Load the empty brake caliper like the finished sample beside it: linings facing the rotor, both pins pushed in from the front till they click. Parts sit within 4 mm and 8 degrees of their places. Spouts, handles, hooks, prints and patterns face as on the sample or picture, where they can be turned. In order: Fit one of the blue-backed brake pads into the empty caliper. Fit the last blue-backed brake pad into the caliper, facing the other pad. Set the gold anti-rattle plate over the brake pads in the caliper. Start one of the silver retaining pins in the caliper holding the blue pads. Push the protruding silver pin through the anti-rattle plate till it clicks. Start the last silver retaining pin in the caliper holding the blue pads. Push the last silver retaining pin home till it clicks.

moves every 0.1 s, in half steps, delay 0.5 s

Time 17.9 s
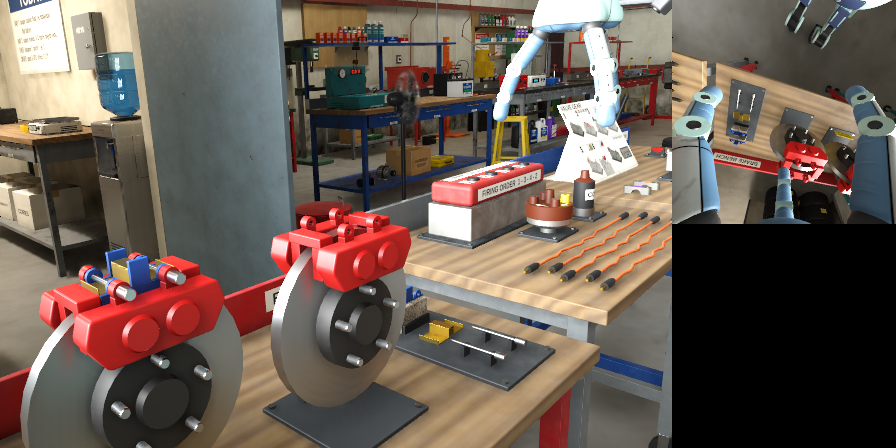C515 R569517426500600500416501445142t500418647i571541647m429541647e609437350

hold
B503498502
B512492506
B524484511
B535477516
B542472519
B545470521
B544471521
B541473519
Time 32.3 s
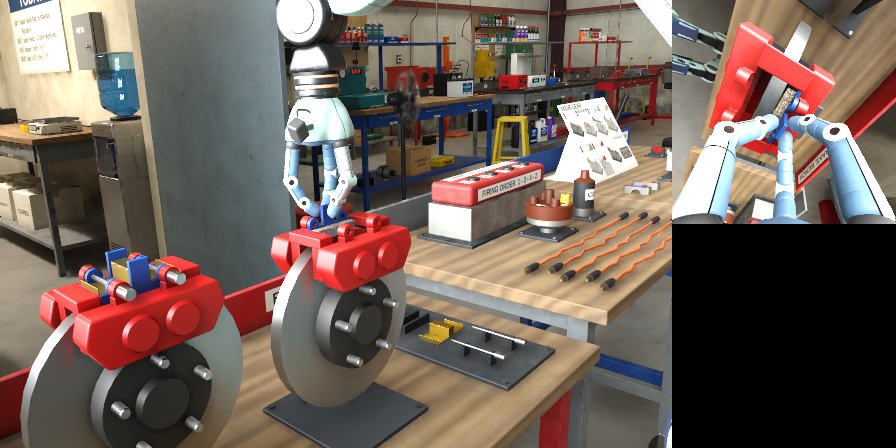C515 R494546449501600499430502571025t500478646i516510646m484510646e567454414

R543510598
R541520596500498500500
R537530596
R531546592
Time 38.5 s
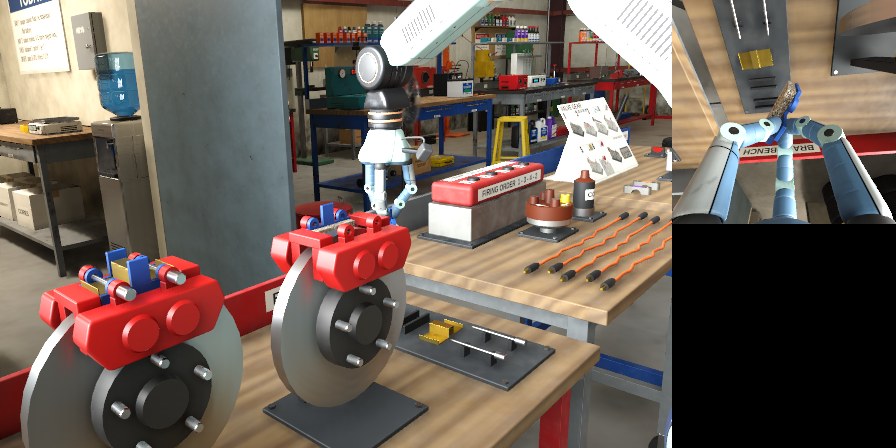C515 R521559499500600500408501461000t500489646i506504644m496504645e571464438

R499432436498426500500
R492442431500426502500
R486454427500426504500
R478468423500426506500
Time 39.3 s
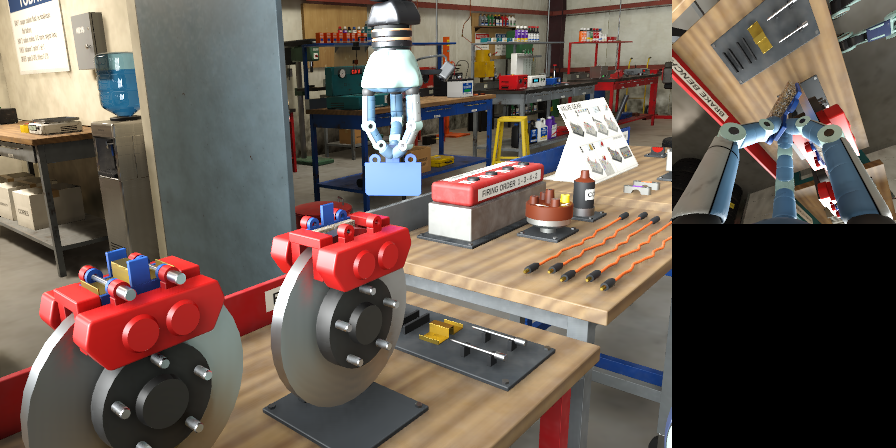C515 R520531472498600500490500401000t500489646i506504644m496504645e584447415

R462508430498446508500
R473506450498460506500
R482504469500476504500
R491502485500488502500
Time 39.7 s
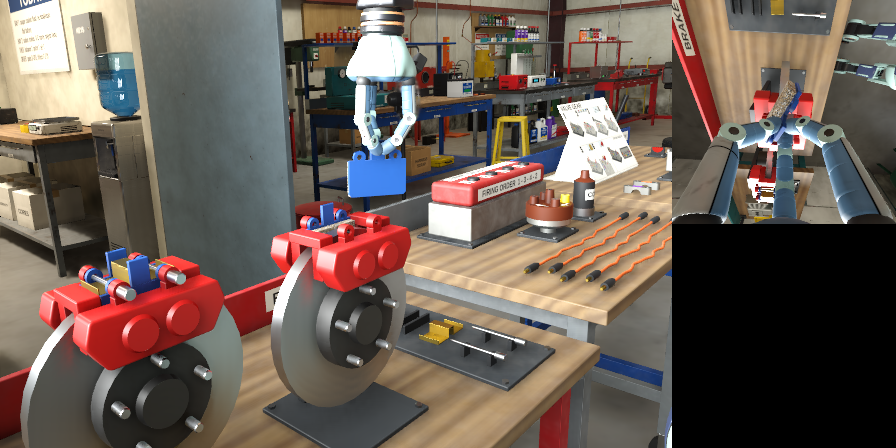C515 R510530451493600498549502413000t500489646i506504644m496504645e586444408

hold
R502498500498500502500
hold
hold
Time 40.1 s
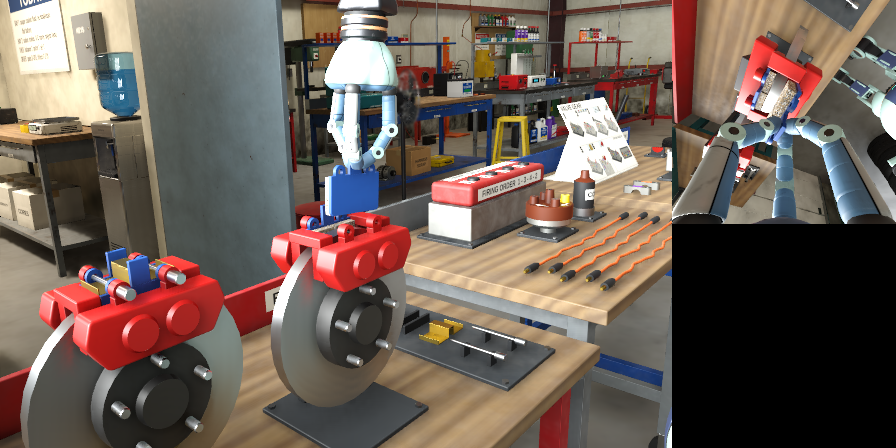C515 R505531441491599496570503428000t500489646i506504644m496504645e585444406

hold
hold
R504504500500502504500
R508512500500502506500
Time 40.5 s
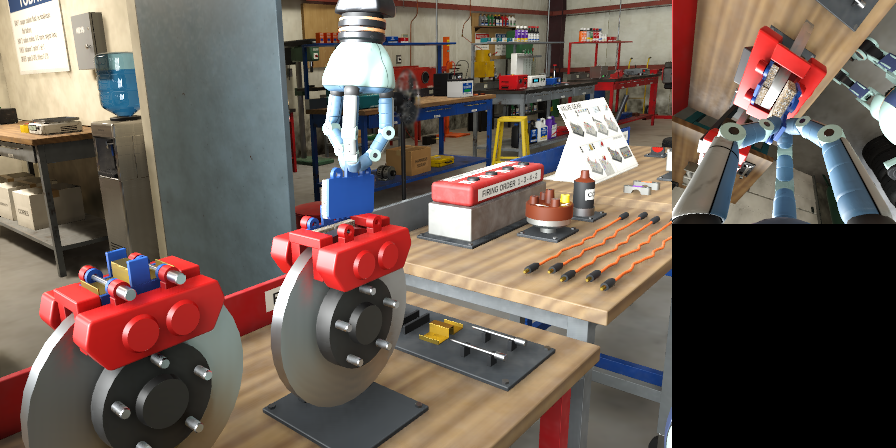C515 R505532441490599495571503430000t500489646i506504644m496504645e585444406

R506518500500502504500
R502520500
R502516502
R504512504
R502514500504500496500
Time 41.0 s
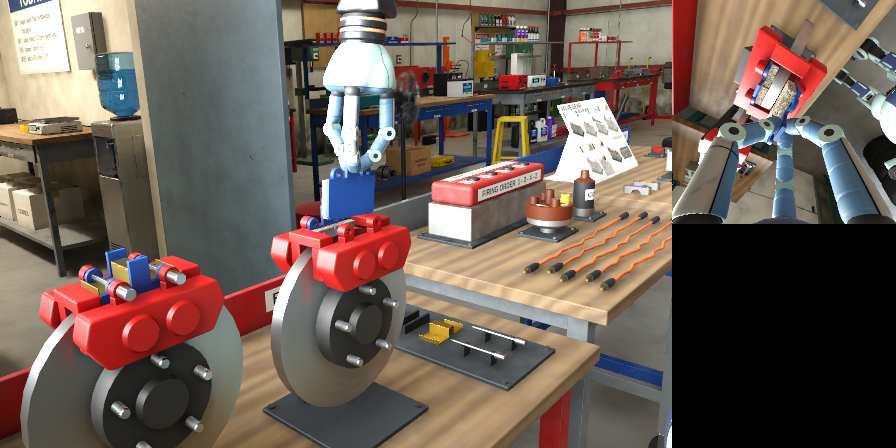C515 R505533441488599494570505429000t500489646i506504644m496504645e586443406

R496520496508500492500
R492528492509500490500
R492534492507500488500
R496534496502500492500
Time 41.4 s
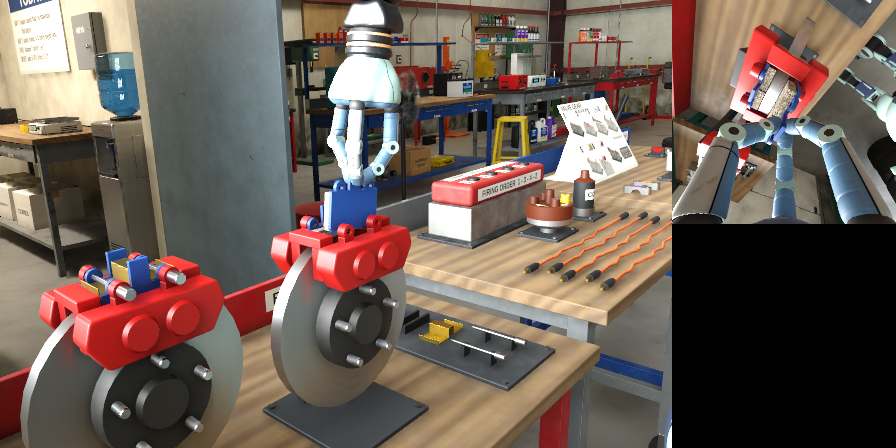C515 R506537441487599494570505429000t500489646i506504644m496504645e586443407

R498532498500500496500
R500522500500500498500
R500512500
R500504500
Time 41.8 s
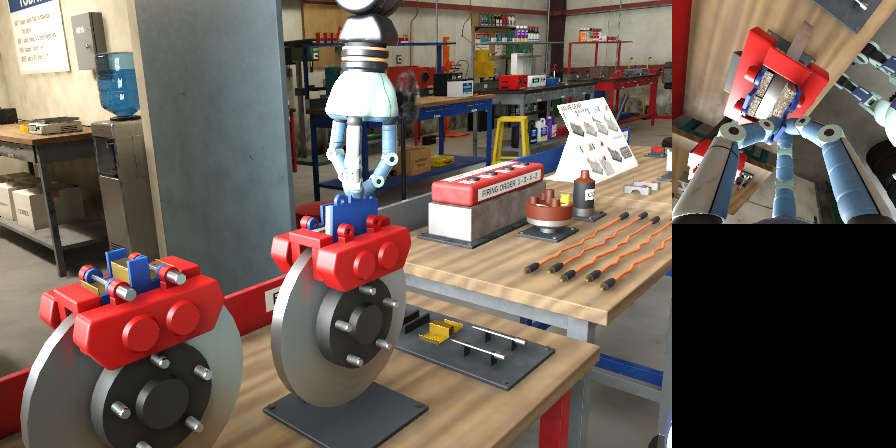C515 R505543440495600500570504429000t500489646i506504644m496504645e581445407

hold
hold
R502500500t500510495i489494493m511493492
Rt500501500i499500500m501500500
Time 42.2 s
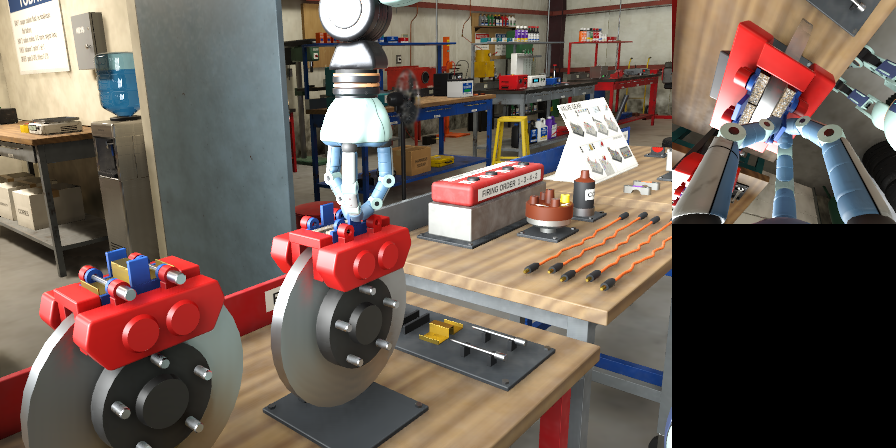C515 R505549440497600500570502429000t500489646i506504644m496504645e578447408

R500500500t500498500i502501500m498501500
Rt500497500i503501500m498501500
hold
hold
hold
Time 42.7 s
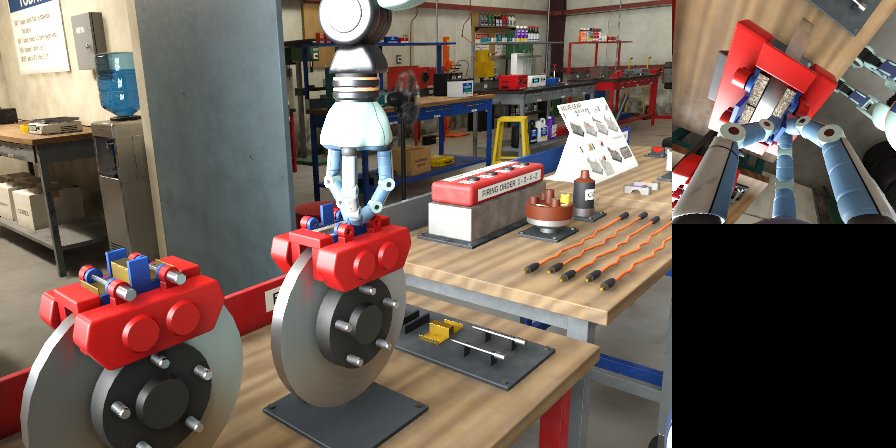C515 R505549440497600500570502429002t500488646i507505645m495505646e578447408

Rt500501500
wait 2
R500484500500500498500t500490500i510506501m486507500
R502466502500502496500t500479500i520511501m473514499
R509450513500508496500t500481500i519511501m477511500
R519444527500514496500i513507501m487507501
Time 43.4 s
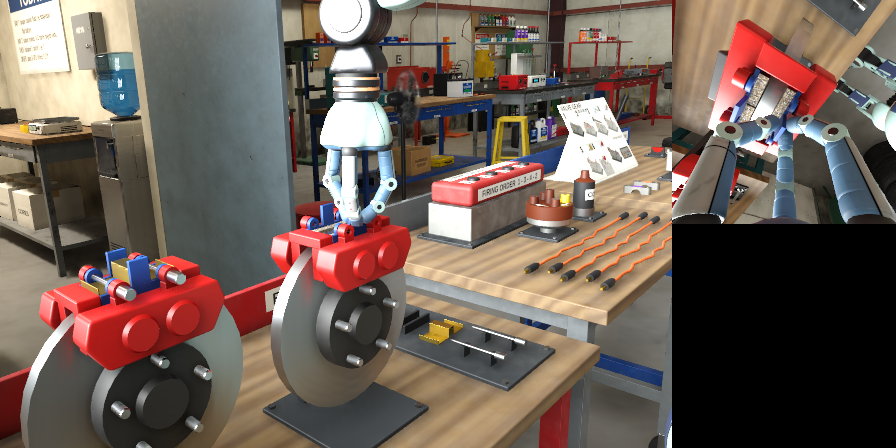C515 R505549440497600500570502429007t500486646i509506645m493506646e578447409

R532464546500524498500t500496500m496502501
R543490560500534498500
R547502567500536500500
R548504569500536500500
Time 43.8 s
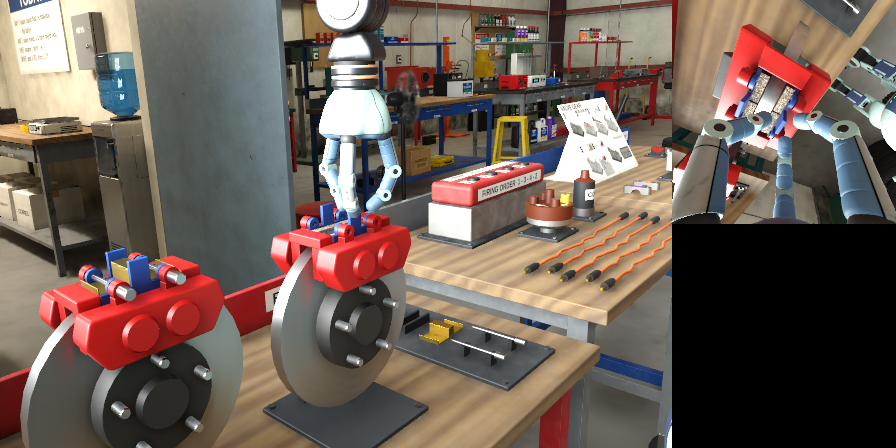C515 R506543441499600500568501427045t500468647i525515646m473516646e580446408

R549508567500538498500
R545514564500538498500
R541524560502536500500
R539536560502536500500
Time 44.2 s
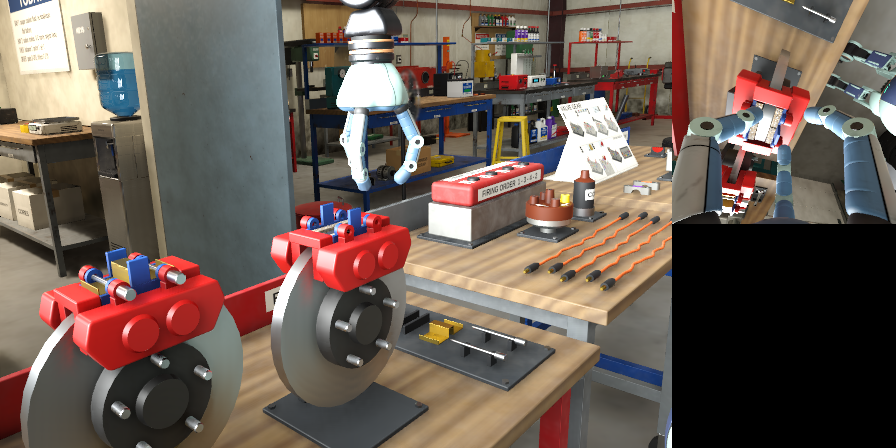C515 R514538453500600500550500414055t500464647i530518647m469518647e584445409

R535546556500536498500
R531556552500536498500
R525570549502536500500
R524580545502538500500
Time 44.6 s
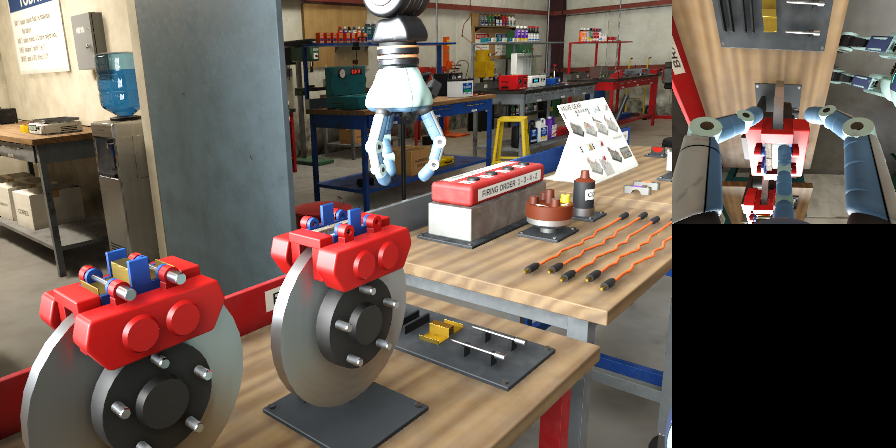C515 R524541467500600500523500403055t500464647i530518647m469518647e585446414

R524586543500538498500
R524588545500536498500
R522590545500536500500
R522590543502536500500
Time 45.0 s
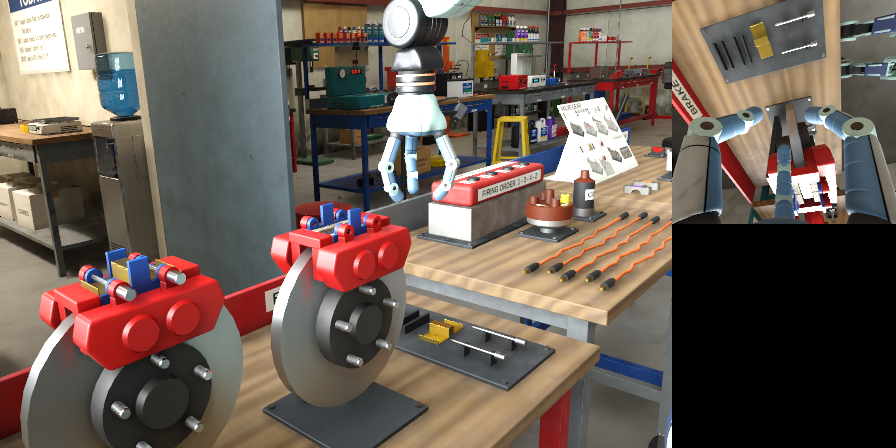C515 R531554479500600500496500400055t500464647i530518647m469518647e582450422

R522590543502536500500
R522590543500536500500
R522592541500536500500
R518592535502530500500
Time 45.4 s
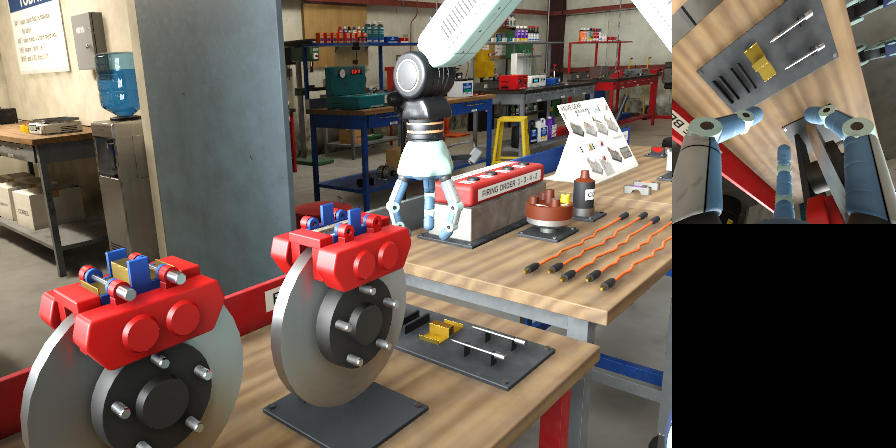C515 R537574489501600499468499405055t500464647i530518647m469518647e577458433

R513588525502522500500
R507576514500514500500
R504556508
R502538504502502500500
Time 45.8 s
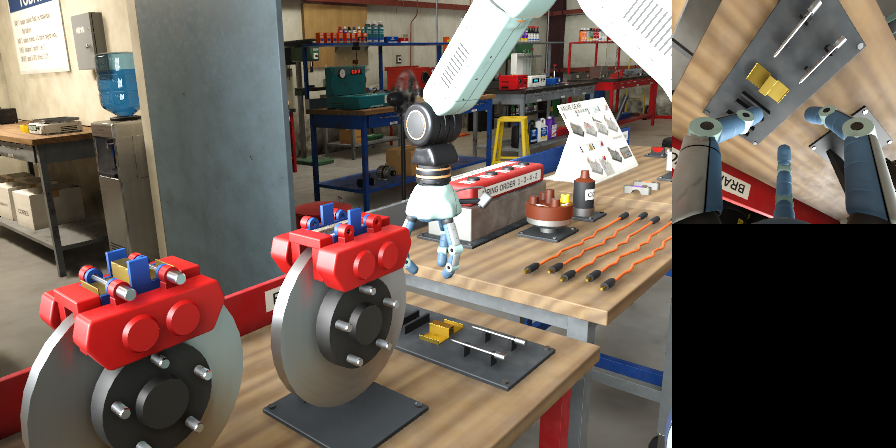C515 R542594498501600498443499418055t500464647i530518647m469518647e574470446

R500518500
hold
hold
hold
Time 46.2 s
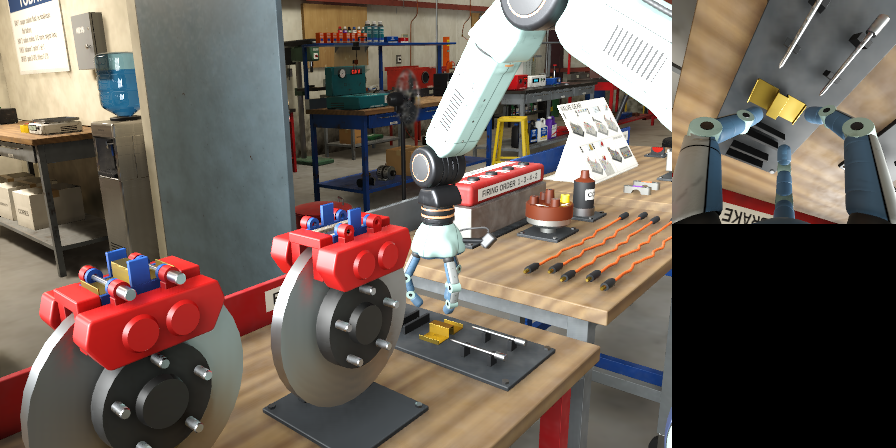C515 R544612502500600498433499425055t500464647i530518647m469518647e571481454

hold
hold
hold
R502510500t500505500i496498500m504497500
R502522500
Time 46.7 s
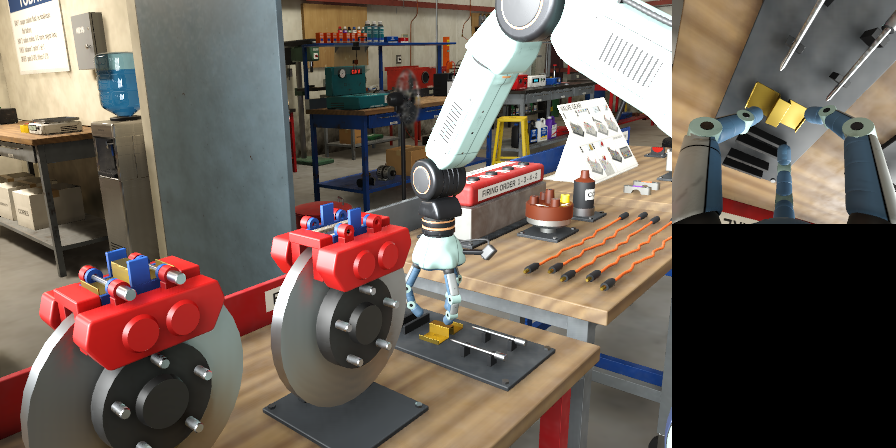C515 R544613502500600499433500425055t500464647i530518647m469518647e571483454

R502532502t500505500i496497500m504497500
R500534502t500505500i496497500m504498500
R500526500t500505500i496497500m504498500
R500516498t500505500i496498500m504498500
Rt500505500i496498500m504498500
R500502500t500505500i496498500m504498500
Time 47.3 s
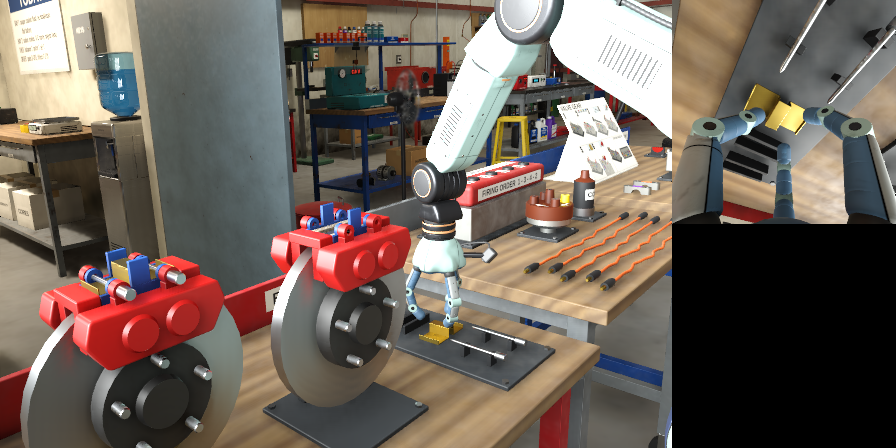C515 R544617502500600499433500425046t500469647i527516647m473516647e570486456

Rt500505500i496498500m504497500
Rt500505500i496498500m504497500
Rt500503500i496498500m504497500
Rt500499500i500499500m505497500
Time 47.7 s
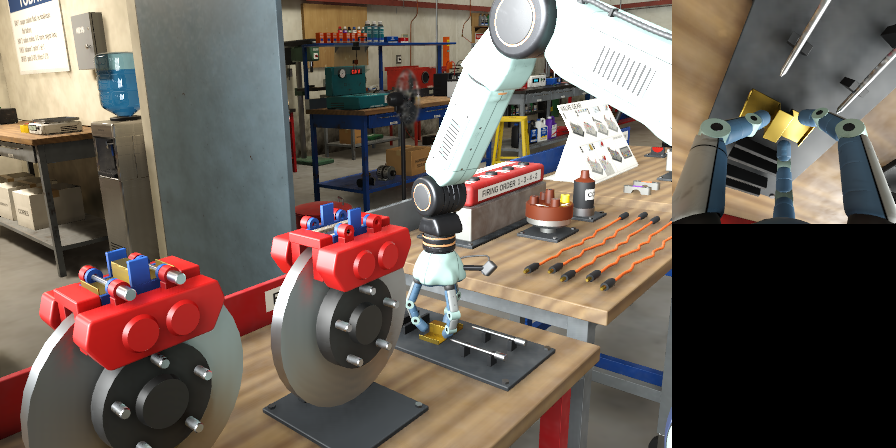C515 R544621502500600499433500425036t500475647i523513647m477514647e569488457

Rt500504498i497497498m504498498
Rt500508497i492495496m507496496
Rt500512495i488492494m509494494
Ri490493495m508493495
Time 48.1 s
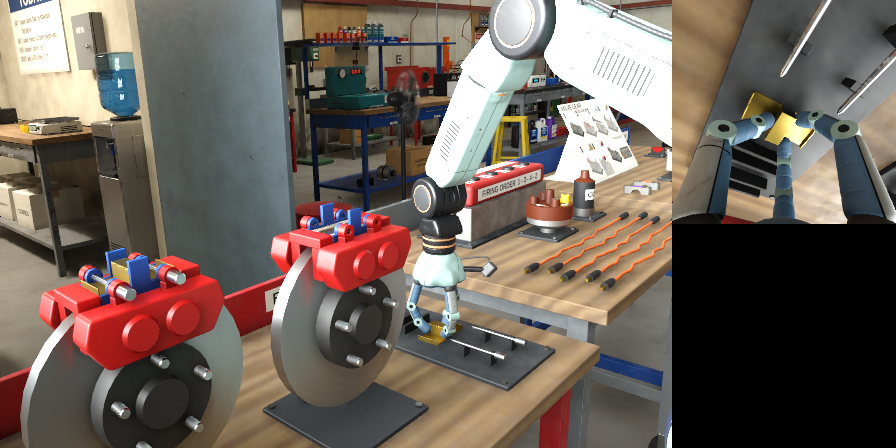C515 R544621502500600499433500425027t500480647i519511647m481511647e569488457

Rt500512495i494492496m506492496
Rt500511495i496492497m504492497
Ri497492497
hold
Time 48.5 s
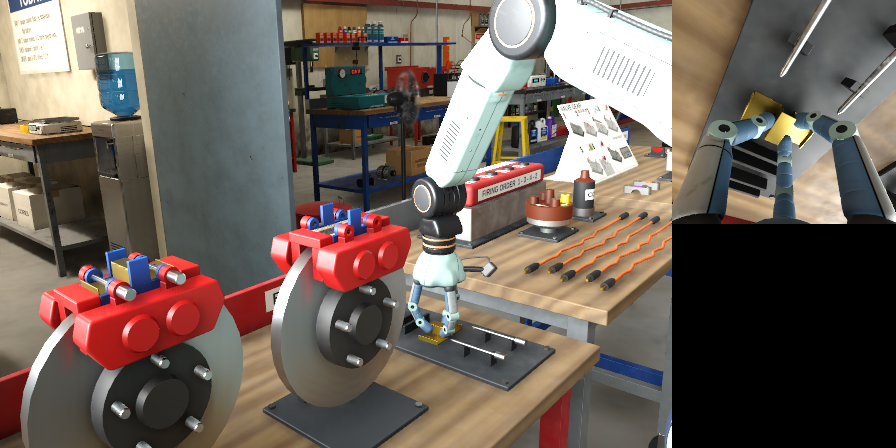C515 R544621502500600499433500425021t500480647i515510645m485510646e569488457

Ri497491497m503491497
hold
R500498500t500511496i493494496m507494496
R500484500
R500466498
R498444494
R493426488
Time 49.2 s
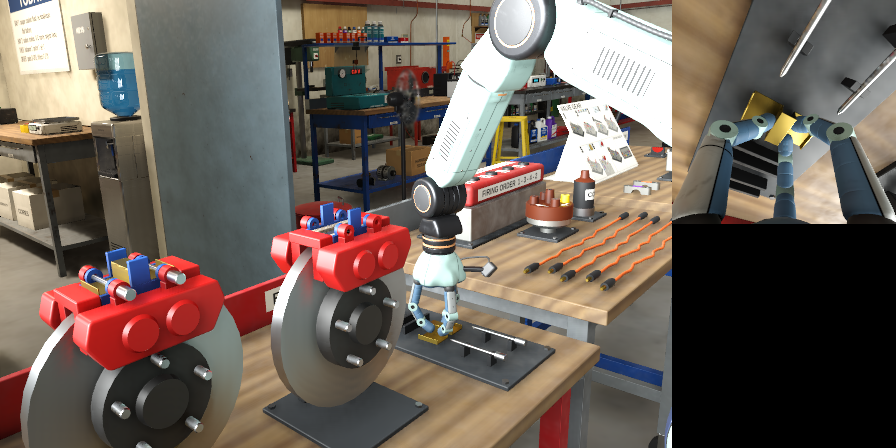C515 R544621502500600499433500425018t500480646i512509645m487509644e569488457

R485414477
R480408469
R478406463
R476406463500502500500
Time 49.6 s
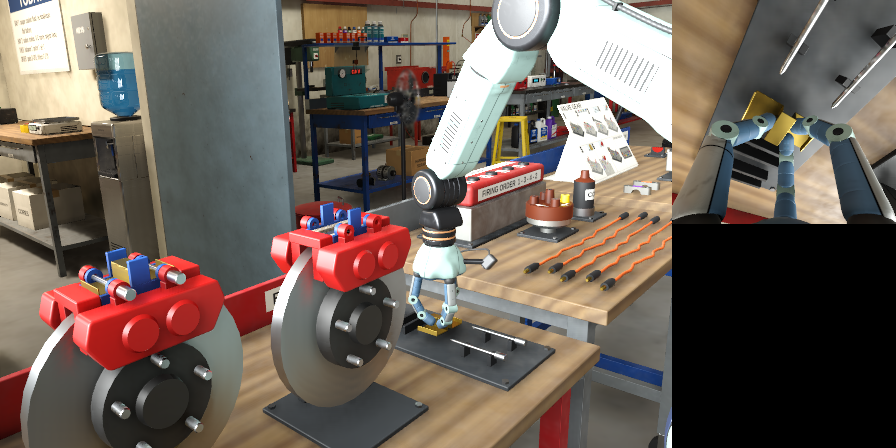C515 R544614502500600499433500425016t500481647i510510644m489510644e570483455

R476406463
R478406463t500511495i496493497m504493497
R476404463498502500500
R476406465
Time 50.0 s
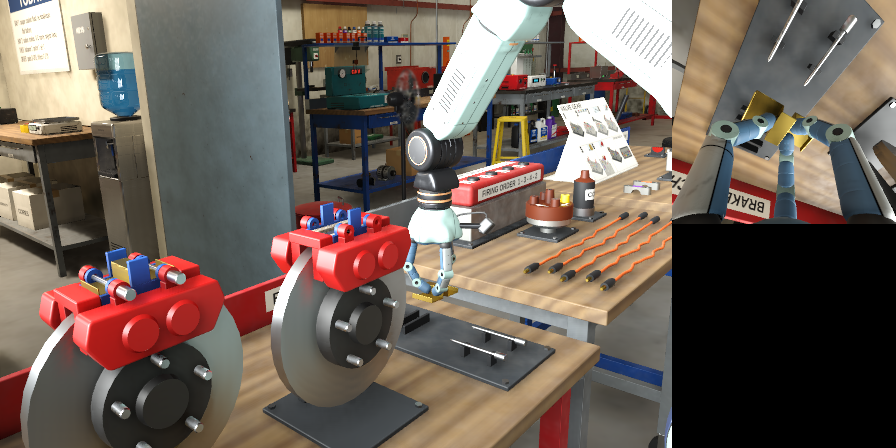C515 R540594496500600500433500425016t500481647i510510644m490510644e573469444

R476406463
R476406463500500500500
R474408461500502500500
R470414456
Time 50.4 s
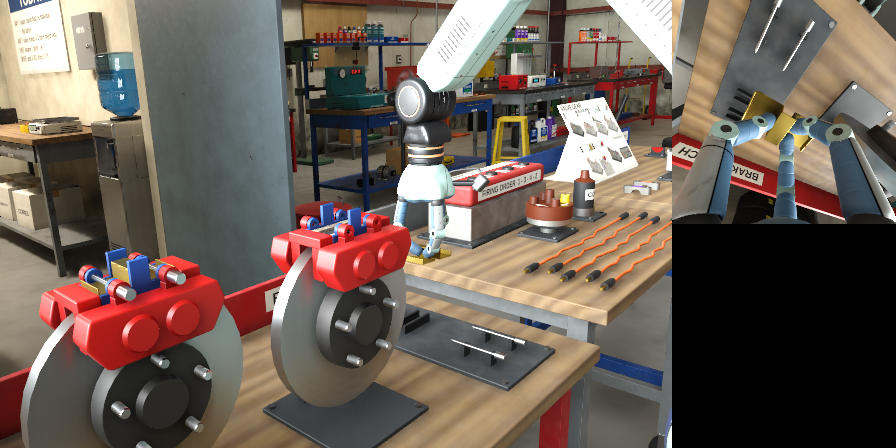C515 R535573487500600500432500427015t500481647i510510644m490510644e577458432

R461422448
R451438439500502500500
R443458433
R436476427i497492497m503493497
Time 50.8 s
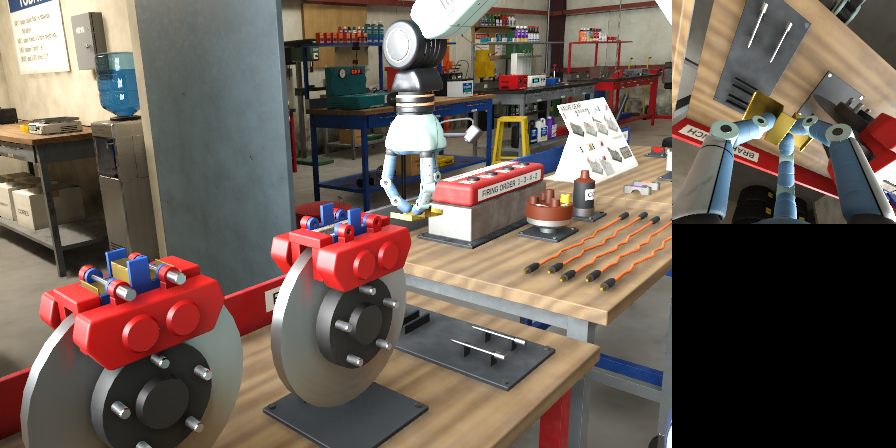C515 R528550478500600501431500427015t500481647i510510644m490510644e581450421

R434496424
R432508424498502500500
R437512433i496494497m504494497
R447510443
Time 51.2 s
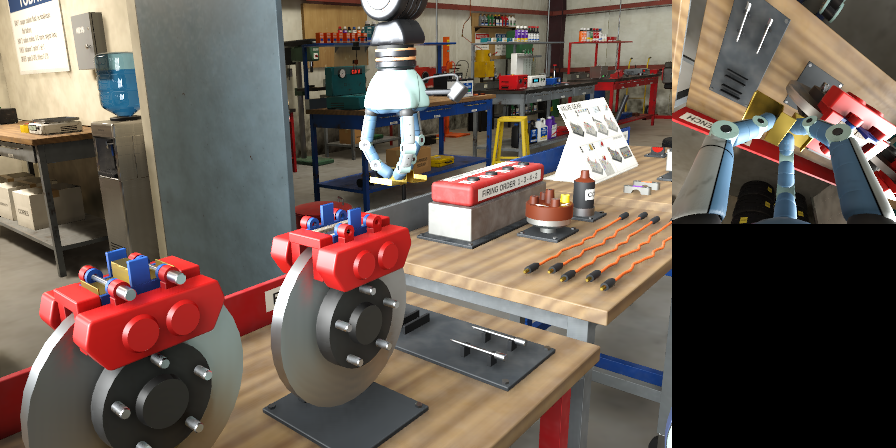C515 R518538466500600501430501428015t500481647i510510644m490510644e583446414

R464508460
R477506475
R489502487
R496500496
